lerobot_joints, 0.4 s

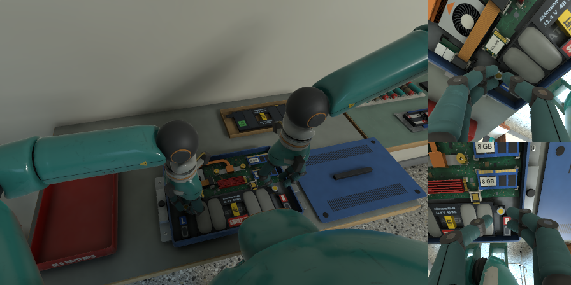R joints 106 56 -101 127 -88 64 0, 329 -114 73, 0 1 -100, 1 -100 -1, 21, tips 0 -20 146, 12 19 147, -12 19 147. L joints 76 52 -72 126 -101 88 -56, 329 116 44, 0 0 -100, -82 -58 0, 4, tips 0 12 145, 12 -10 146, -12 -9 146. Torso joints 484. Base. Camera 49 127 592, 63 -17 -76, -24 -97 2
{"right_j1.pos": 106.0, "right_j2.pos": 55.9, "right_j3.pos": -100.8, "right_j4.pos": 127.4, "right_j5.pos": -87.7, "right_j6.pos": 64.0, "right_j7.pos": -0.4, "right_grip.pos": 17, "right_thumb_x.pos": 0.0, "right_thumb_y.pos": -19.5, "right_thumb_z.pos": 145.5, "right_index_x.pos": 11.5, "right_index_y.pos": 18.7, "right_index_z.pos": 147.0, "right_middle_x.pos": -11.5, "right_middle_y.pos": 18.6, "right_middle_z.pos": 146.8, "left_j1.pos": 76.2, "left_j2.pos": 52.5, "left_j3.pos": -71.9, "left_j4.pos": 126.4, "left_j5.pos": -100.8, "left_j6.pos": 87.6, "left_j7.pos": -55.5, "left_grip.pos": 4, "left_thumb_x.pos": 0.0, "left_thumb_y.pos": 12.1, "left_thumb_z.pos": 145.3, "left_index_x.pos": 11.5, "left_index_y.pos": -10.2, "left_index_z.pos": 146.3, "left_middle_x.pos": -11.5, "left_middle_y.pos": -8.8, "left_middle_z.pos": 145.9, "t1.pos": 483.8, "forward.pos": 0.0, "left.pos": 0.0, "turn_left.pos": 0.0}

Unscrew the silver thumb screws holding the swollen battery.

{"right_j1.pos": 106.3, "right_j2.pos": 56.0, "right_j3.pos": -100.6, "right_j4.pos": 127.5, "right_j5.pos": -87.6, "right_j6.pos": 64.1, "right_j7.pos": -0.3, "right_grip.pos": 17, "right_thumb_x.pos": 0.0, "right_thumb_y.pos": -20.2, "right_thumb_z.pos": 145.5, "right_index_x.pos": 11.5, "right_index_y.pos": 19.3, "right_index_z.pos": 147.0, "right_middle_x.pos": -11.5, "right_middle_y.pos": 18.8, "right_middle_z.pos": 146.8, "left_j1.pos": 74.0, "left_j2.pos": 51.7, "left_j3.pos": -69.0, "left_j4.pos": 126.2, "left_j5.pos": -101.8, "left_j6.pos": 89.9, "left_j7.pos": -1.8, "left_grip.pos": 0, "left_thumb_x.pos": 0.0, "left_thumb_y.pos": 6.2, "left_thumb_z.pos": 143.3, "left_index_x.pos": 11.5, "left_index_y.pos": -6.4, "left_index_z.pos": 145.0, "left_middle_x.pos": -11.5, "left_middle_y.pos": -6.8, "left_middle_z.pos": 145.1, "t1.pos": 482.8, "forward.pos": 0.0, "left.pos": 0.0, "turn_left.pos": 0.0}
